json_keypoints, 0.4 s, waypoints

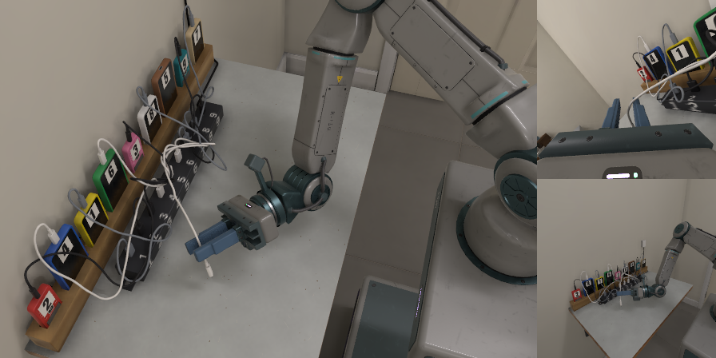R 524 159 105, 59 81 5, 71 -49 -50, 22. Base. Camera 281 528 891, 18 -55 -81, -95 -31 -1
{"arm": {"points": [453.5, 62.2, 99.0, 509.5, 169.1, 115.8, 539.2, 148.7, 94.9]}, "base": [0.0, 0.0, 0.000]}

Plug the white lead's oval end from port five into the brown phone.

{"arm": {"points": [447.9, 68.2, 98.8, 503.9, 175.0, 115.6, 533.5, 154.8, 94.7]}, "base": [-0.1, 0.0, 0.000]}
